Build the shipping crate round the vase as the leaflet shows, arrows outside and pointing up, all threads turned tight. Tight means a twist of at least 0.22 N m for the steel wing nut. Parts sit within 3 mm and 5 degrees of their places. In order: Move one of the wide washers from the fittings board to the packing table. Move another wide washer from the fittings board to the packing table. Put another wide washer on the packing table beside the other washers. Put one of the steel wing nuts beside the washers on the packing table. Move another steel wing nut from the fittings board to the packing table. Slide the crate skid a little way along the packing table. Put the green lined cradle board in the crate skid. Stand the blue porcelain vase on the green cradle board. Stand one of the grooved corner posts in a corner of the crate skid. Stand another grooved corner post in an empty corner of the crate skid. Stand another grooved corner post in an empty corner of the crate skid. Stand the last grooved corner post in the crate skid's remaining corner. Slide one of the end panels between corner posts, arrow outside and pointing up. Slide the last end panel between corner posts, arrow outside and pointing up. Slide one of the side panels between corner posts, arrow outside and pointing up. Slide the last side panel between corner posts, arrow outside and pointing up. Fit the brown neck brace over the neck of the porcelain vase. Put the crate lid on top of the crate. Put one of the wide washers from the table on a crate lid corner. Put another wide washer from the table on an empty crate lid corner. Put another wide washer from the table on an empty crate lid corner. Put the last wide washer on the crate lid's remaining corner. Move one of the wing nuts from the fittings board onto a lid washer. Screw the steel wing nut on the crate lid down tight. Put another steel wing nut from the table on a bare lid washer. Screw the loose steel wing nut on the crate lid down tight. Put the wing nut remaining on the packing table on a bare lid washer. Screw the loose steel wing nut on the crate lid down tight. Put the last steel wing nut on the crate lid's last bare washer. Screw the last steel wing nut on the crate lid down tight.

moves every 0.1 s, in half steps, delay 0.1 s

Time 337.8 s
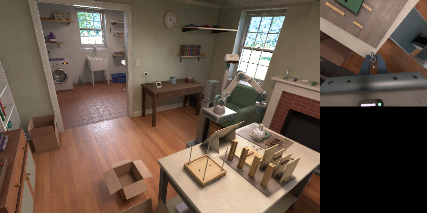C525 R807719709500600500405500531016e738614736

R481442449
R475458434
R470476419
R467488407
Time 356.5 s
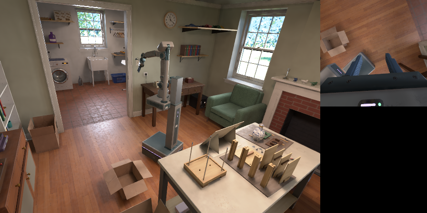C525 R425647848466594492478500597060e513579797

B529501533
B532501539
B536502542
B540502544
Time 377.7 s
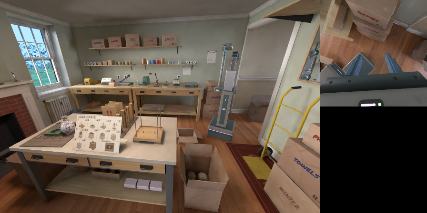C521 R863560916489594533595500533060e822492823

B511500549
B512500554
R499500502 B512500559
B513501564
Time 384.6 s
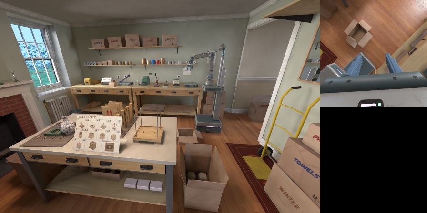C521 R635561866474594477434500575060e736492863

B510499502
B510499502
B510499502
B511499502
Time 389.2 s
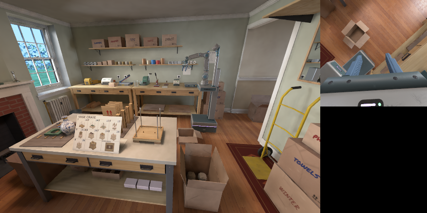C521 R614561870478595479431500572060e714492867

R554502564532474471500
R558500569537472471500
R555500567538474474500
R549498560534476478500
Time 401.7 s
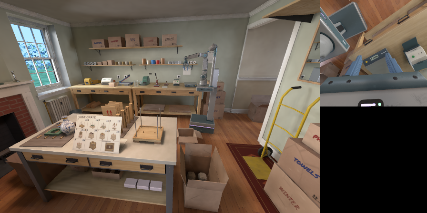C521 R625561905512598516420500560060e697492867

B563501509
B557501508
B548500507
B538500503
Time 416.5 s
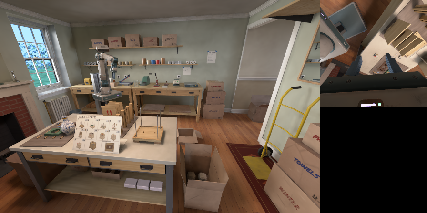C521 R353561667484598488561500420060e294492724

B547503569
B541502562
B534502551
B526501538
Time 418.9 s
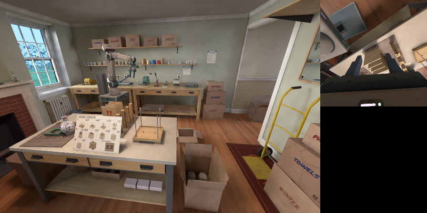C521 R406561675488598484580500440060e328492714

B554500509
B558500510
B562501512
B567501512
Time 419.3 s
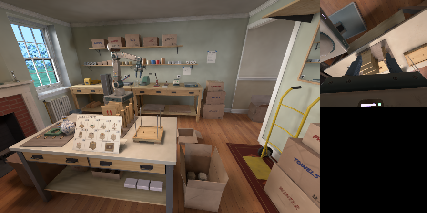C521 R429561670488598484582500442060e349492708

B570501512
B572500511
B573501513
B575501513
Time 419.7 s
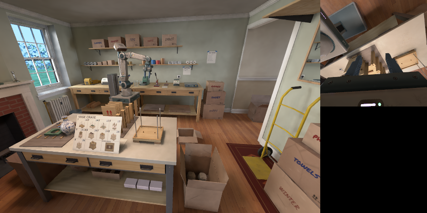C521 R459561665489598483583500445060e378492701

B575501514
B575501512
B574501513
B573501512
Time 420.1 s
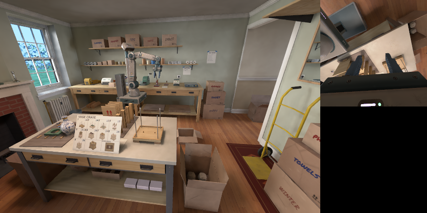C521 R492561662490598483586500449060e408492694

B570501511
B567501511
B564500511
B560500510
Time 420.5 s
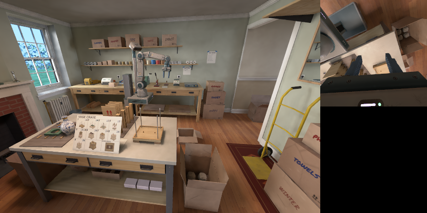C521 R521561659490598482587500451060e438492688

B555500510
B550500510
B544500508
B538500507
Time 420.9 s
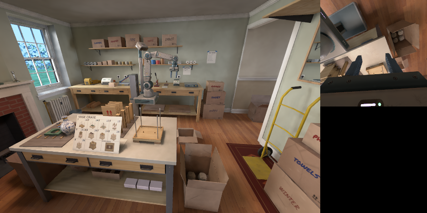C521 R545561658491598482589500454060e461492684

B532500506
B526500505
B519500504
B512500503
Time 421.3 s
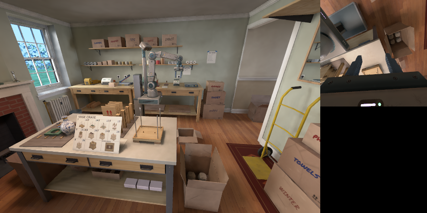C521 R558561658491598482589500455060e475492682

hold
hold
hold
R500506487500504500500 B500500500
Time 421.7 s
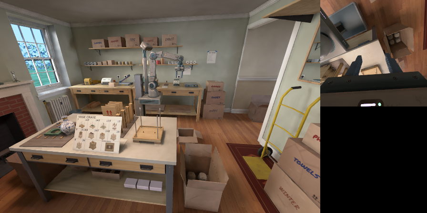C521 R560561658491598482590500455060e478492682

R500516470501508498474
R498530443503516500500
R494540422504522498500
R495548408504526498500
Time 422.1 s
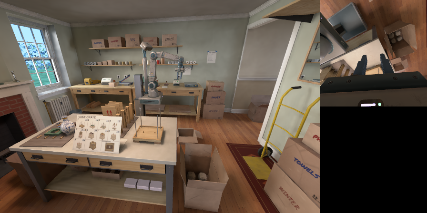C521 R559565649490598484585500448034e480492681

R494550402502526497500
R492550401502526497500
R490550402502526497500
R484548402502526497500
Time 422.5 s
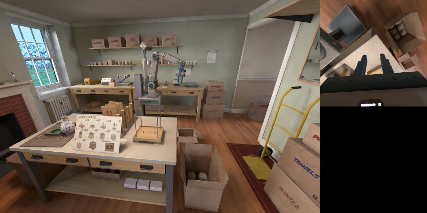C521 R557576629489599489574500433034e487493675

R480548404502526497500
R470546407502526497500
R465546408501526496500
R458546410501524496500
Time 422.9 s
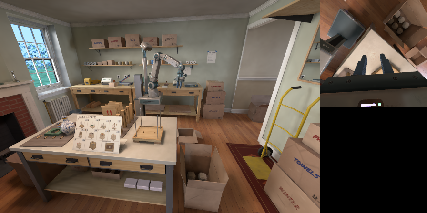C521 R552586609490599493560501420034e495495667

R452544411501524498500
R448544413501524498500
R447544412501524496500
R443544414501524496500
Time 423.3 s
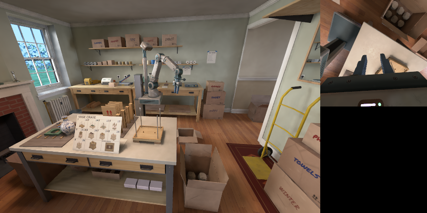C521 R541597588491600497542501409034e500499655

R440544417501524496500
R441542422500522497500
R436540429500522497500
R428538433500520497500
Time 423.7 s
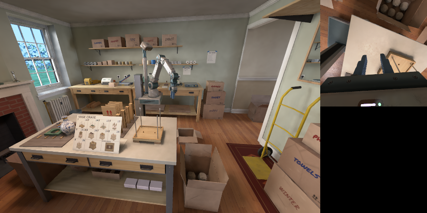C521 R529605573493600498528501404034e501503646

R421538435501522496500
R415540440500522497500
R414540444500522497500
R413538446500520497500
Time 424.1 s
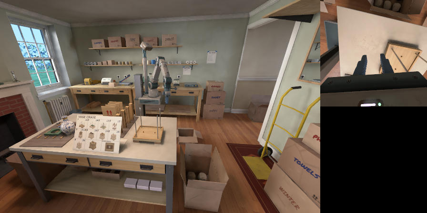C521 R512613560495600500513501401034e500508635

R411538445500520497500
R413540446498520496500
R416544448498520496500
R424550455500518497500
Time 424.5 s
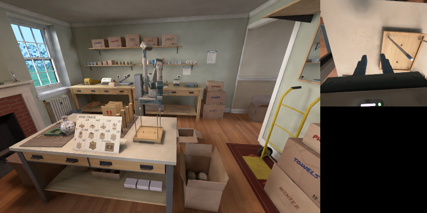C521 R494622549498600500498500400034e494514624

R433558459500516497500
R449568468498512499500
R463578476498508499500
R477588485500504500500
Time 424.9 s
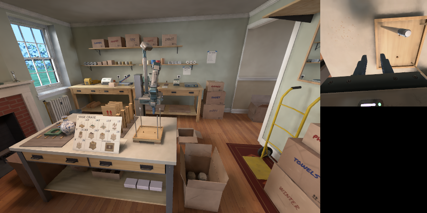C521 R481635541500600500487500401034e489523613

R487590490500504500500
R495570496
R500544500
R502520501
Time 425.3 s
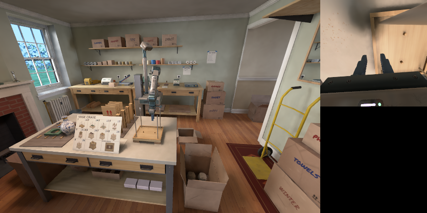C521 R478652539500600501485501401034e487533605

hold
R500500500
hold
R500500500
R503508500
R504518498
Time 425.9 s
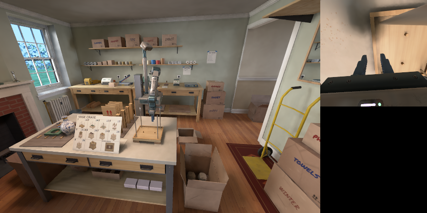C521 R478653539500600500485500401034e487535603

R508536496
R509550494
R509556494
R506554495
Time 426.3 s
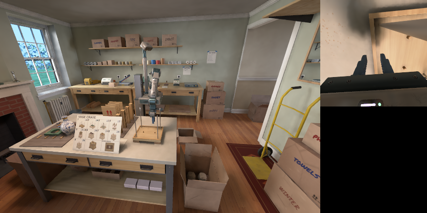C521 R480662538500600501485501401034e488541600

R502546497
R501536498
R500524500
R500514500
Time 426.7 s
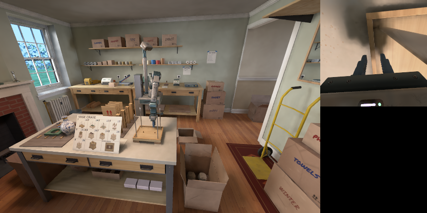C521 R481670538500600501485501401034e488546597

R500506500
hold
hold
R500500500500500500466
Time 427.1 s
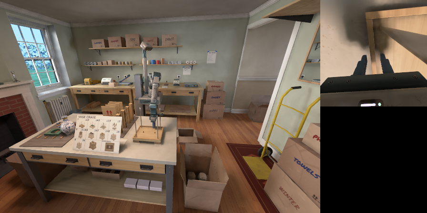C521 R481672538500600500485500401034e488547596

hold
hold
hold
hold
hold
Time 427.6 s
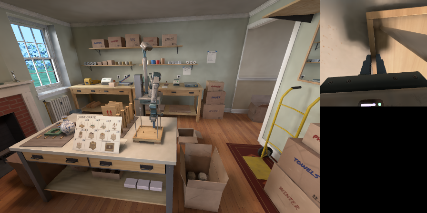C521 R481672538500600501485501401012e488547596

R500498503
R504498508
R508498519
R513498530
R519498545
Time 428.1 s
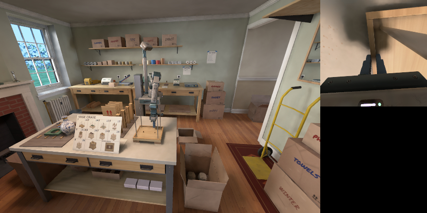C521 R481672539500600500485500401012e488546597

R526498552
R529500560
R530500566
R533500573
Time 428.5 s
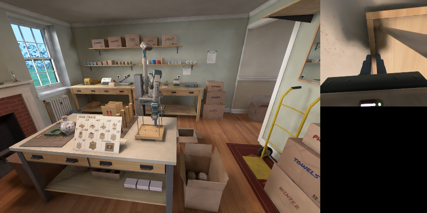C521 R485672548499600499484499401012e490542600

R534500574501500498500
R534500571
R531500569e523478520
R527500563
